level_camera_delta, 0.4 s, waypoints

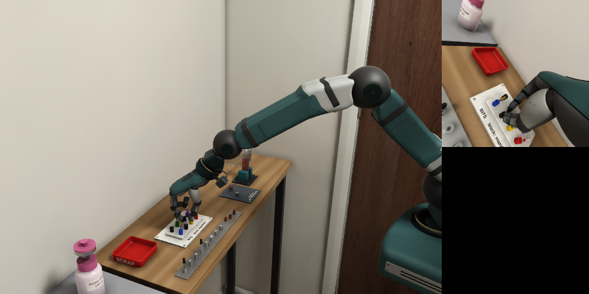R -98 609 972, 0 100 0, -100 0 8, 4, tips 15 32 124, 16 59 125, 6 44 70. Camera 661, 0 39 92, 100 0 0

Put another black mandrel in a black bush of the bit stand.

R504475492500499500501t500499500i500502500m500500503
